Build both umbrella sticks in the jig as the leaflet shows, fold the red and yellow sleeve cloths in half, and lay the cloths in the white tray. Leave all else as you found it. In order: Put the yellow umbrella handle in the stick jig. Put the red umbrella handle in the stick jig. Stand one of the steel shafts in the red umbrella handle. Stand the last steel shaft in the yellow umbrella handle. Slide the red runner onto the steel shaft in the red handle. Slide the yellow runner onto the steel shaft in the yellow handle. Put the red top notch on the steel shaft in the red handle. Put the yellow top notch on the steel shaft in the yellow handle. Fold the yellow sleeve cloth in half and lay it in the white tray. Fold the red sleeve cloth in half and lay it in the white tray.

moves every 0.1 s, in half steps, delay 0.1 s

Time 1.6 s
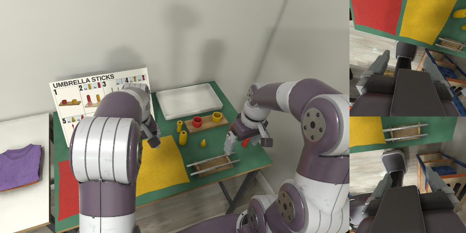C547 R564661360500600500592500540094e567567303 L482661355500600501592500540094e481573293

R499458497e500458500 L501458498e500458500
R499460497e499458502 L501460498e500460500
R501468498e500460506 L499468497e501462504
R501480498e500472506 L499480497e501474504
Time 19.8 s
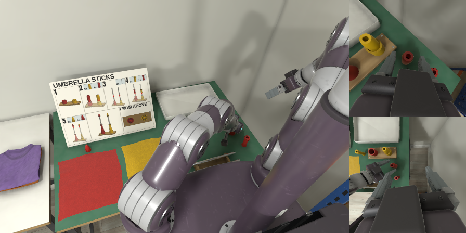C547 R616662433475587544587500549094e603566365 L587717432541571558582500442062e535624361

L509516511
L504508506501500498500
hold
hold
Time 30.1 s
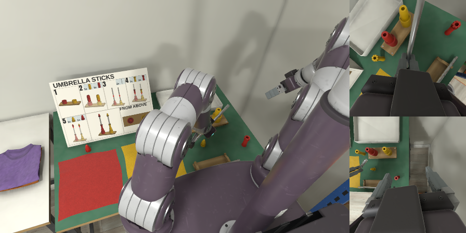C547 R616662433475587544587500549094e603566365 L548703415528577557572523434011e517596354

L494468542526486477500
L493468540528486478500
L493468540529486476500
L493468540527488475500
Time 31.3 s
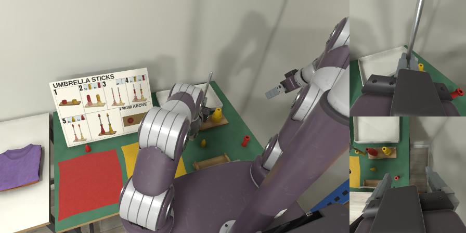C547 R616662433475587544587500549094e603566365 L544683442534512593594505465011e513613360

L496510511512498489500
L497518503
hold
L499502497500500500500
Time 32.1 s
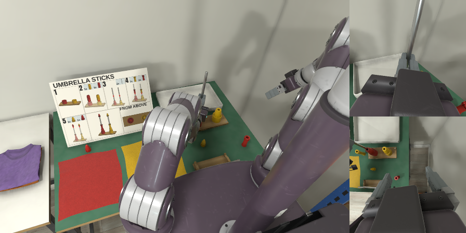C547 R616662433475587544587500549094e603566365 L543684446533500594594500467011e514622363

L498524493
L499522496
L499512496
hold
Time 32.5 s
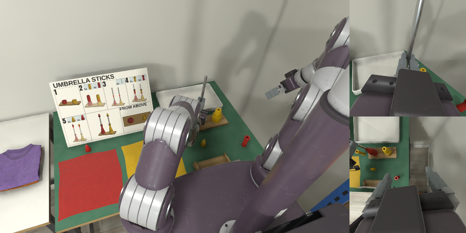C547 R616662433475587544587500549094e603566365 L543689445533500594594500467011e514627363

hold
hold
L499514497
L500528500
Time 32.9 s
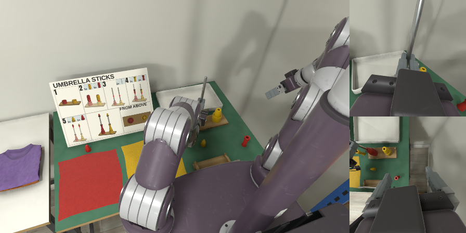C547 R616662433475587544587500549094e603566365 L543690445533500594594500467011e514627363

L499530497
L499524497
L499520497
L499514497
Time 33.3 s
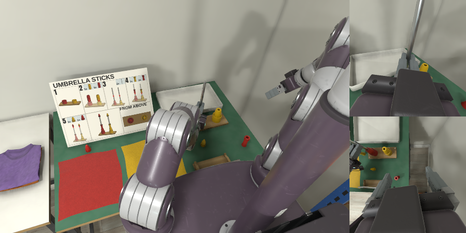C547 R616662433475587544587500549094e603566365 L544697445533500594594500467011e514633364

L499508497
L499508497
hold
hold
L499508497498500499523
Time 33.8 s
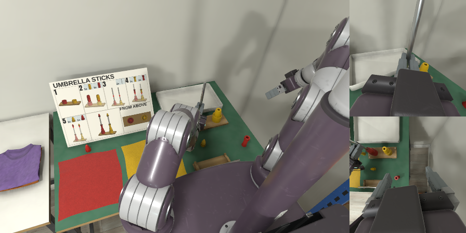C547 R616662433475586544587500549094e603566365 L544697445533499594594500467011e514635364

hold
hold
hold
L498494493
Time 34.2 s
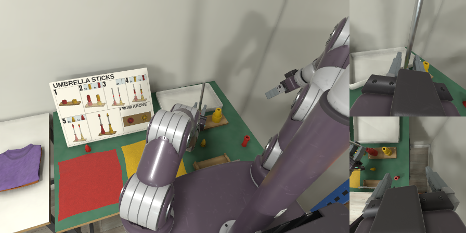C547 R616662433475587544587500549094e603566365 L544699445533500594594500467034e514636364

L492488479492500504500
L489484463485500508500
L493488451477504513500
L500500448473506518500
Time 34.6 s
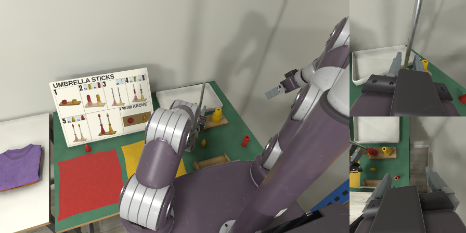C547 R616662433475587544587500549094e603566365 L542697441533506594594501467034e514629363

L507510447472508522500
L510516451471508524500
L512516451471510524500
L512516451473512525500
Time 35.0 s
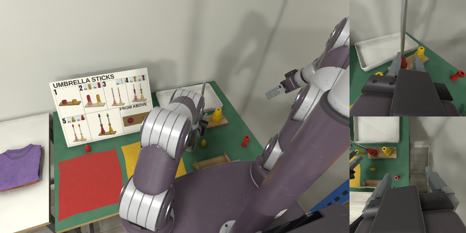C547 R616662433475587544587500549094e603566365 L543699431534530589592508462034e515616359

L511514449473512525500
L511514449473514525500
L511514449474514523500
L511514449472514522500
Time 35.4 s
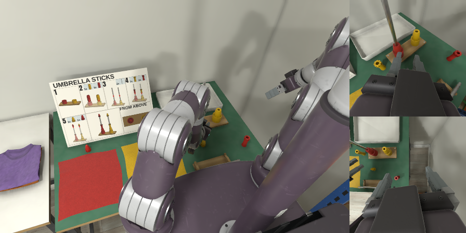C547 R616662433475587544587500549094e603566365 L546702420534553577586516451034e516606356

L510514451472516522500
L511514449474518523500
L511514449474518523500
L509512448474518523500
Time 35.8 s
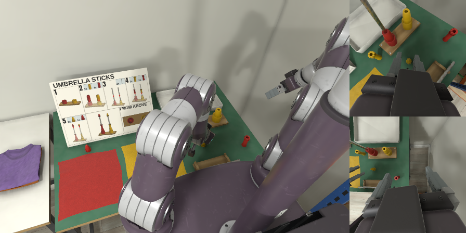C547 R616662433475587544587500549094e603566365 L548706410531572562577519439034e518599353

L509512448474518523500
L508512450474518523500
L508512450474520523500
L508510450474520521500
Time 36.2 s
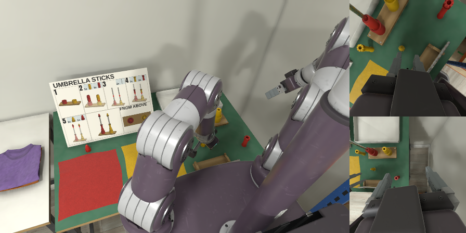C547 R616662433475587544587500549094e603566365 L550709399524587543565518426034e521595351

L509508448475520519500
L507510447474522521500
L508510450474522521500
L507508452475522519500
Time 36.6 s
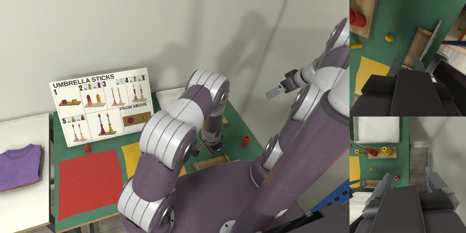C547 R616662433475587544587500549094e603566365 L551712389515596523550512414034e525594350

L505512451475522519500
L506516458477518518500
L504524470486512512500
L501530484492508506500
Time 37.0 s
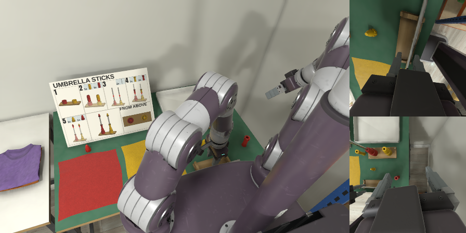C547 R616662433476587544587500549094e603566365 L553715379503600504536503407034e530596350

L499520491
L499506496
hold
hold
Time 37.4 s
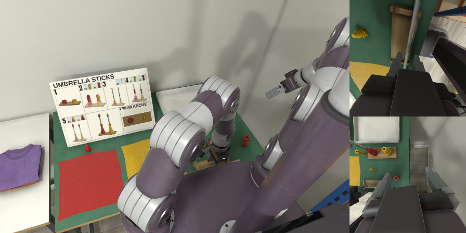C547 R616662433475587544587500549094e603566365 L553719377500600500532500405034e532600352

L499516497
L499532497
L499536497
L499534497
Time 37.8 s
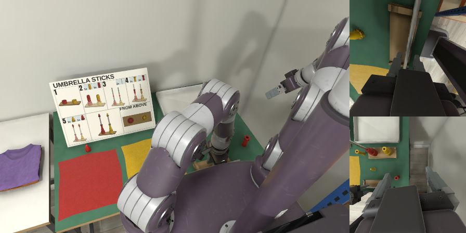C547 R616662433475587544587500549094e603566365 L553724377500600500532500405034e533603353

L499530497
L497524497
L499514497
hold
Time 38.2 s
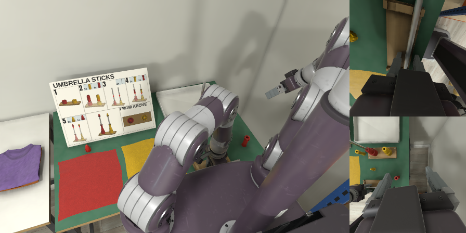C547 R616662433475587544587500549094e603566365 L553730377500600500532500405034e534609354

hold
hold
L498498499500500500466
hold
L499498497
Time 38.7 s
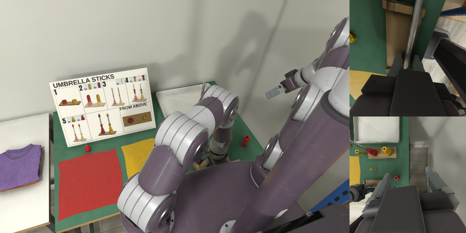C547 R616662433475587544587500549094e603566365 L553730377500600500532500405016e534610354

hold
L499484497
L501460498
L504444508506496496500
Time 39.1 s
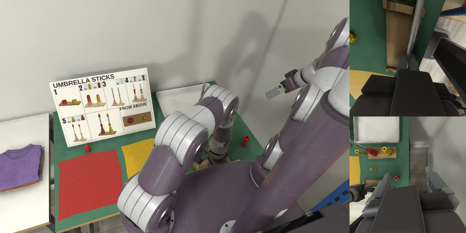C547 R616662433475587544587500549094e603566365 L553729377500600500532500405011e534609354

L505440523511492491500
L508450539517488487500
L511462550520484483500
L514470555523482480500
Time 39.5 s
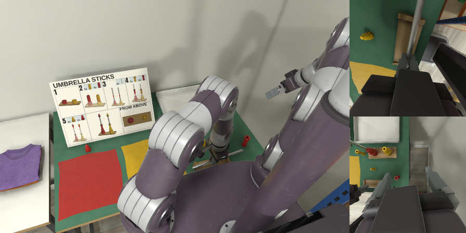C547 R616662433475586544587500549094e603566365 L555718382506600508537505407011e530599351

L515472557526482479500
Re502502501 L513472557528484478500e491486508
Re502504501 L511472556526484477500e494488513
L512470559526484477500
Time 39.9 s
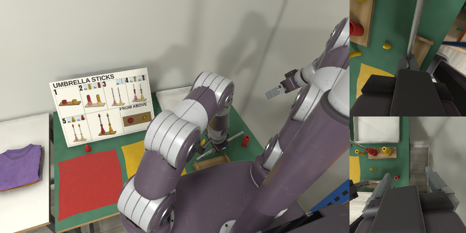C547 R616662433475586544587500549094e603566365 L558712394519595527551514415011e527596352

L512470559526484477500
L512468561527484475500
L510470558527484475500
L511470556527486475500
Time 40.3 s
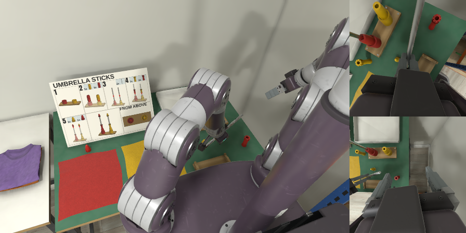C547 R616662433475587544587500549094e603566365 L561705407530583547563519425011e526596354

L512466559527486475500
L511468556525488475500
L510468558525488475500
L510466558526488473500
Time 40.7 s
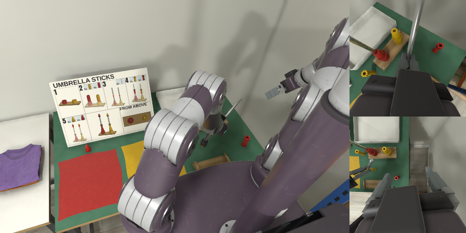C547 R616662433475587544587500549094e603566365 L564699420538567564574519436011e524599356

L511464556528488473500
L511464556528490473500
L511466556526492473500
L512466554526492473500
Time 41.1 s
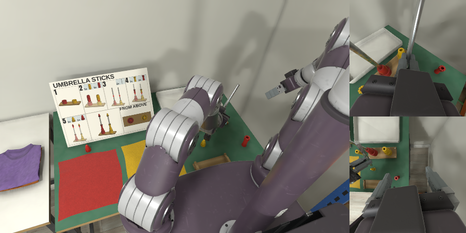C547 R616662433475587544587500549094e603566365 L566692433543545578583515446011e524605359

L510466554528492473500
L509466556528492473500
L508466553526490473500
L504470546523484476500
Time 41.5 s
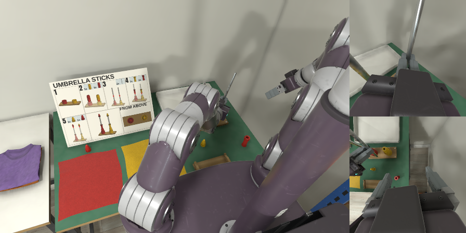C547 R616662433476587544587500549094e603566365 L569685445545521587588508452011e524615362

L501480536521478482500
L500496525514480488500
L500514513509488492500
L499520502503494497500
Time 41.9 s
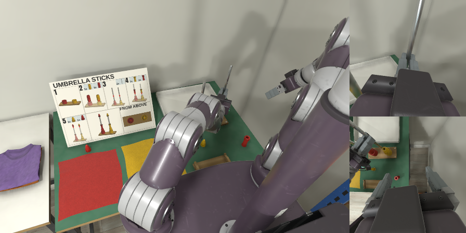C547 R616662433476587544587500549094e603566365 L570681454535502594594501465011e528625364

L499512497
hold
hold
hold
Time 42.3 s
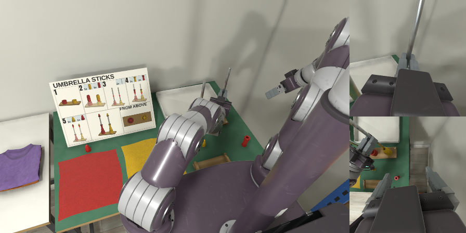C547 R616662433475587544587500549094e603566365 L570684455533500595595500467011e529629364

L498508493
L497520489
L497524491
L499520496
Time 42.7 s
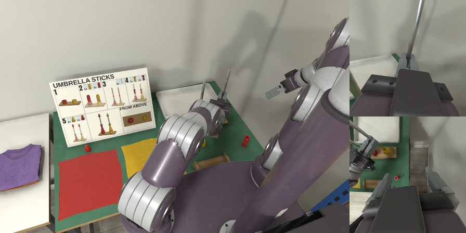C547 R616662433475587544587500549094e603566365 L570687454533500595595500467011e529631364

L499510497
hold
L499498497
hold
L499500497
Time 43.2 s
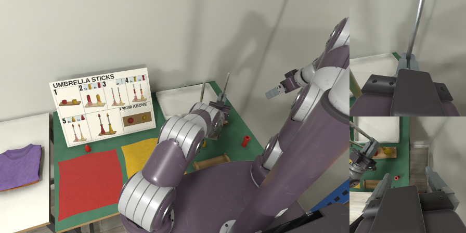C547 R616662433475587544587500549094e603566365 L570690454533500594594500467011e529634364

L499512497
L499526497
L499530497
L499524497
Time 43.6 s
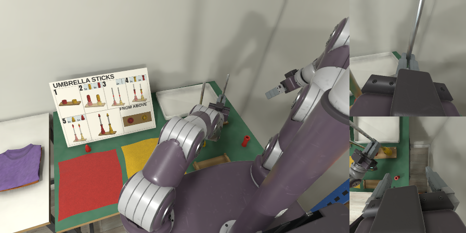C547 R616662433475587544587500549094e603566365 L570693454533500595595500467011e529637364

L499518496
L499512497
L499508497
L497508497500500500500
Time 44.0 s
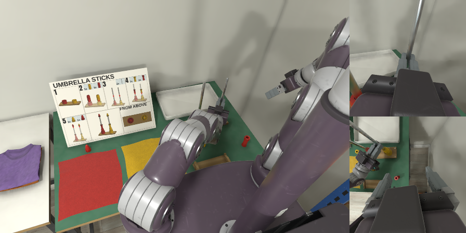C547 R616662433475587544587500549094e603566365 L570697454533500595595500467011e529642364

hold
hold
L499508497499500502540
L499508497499500502540
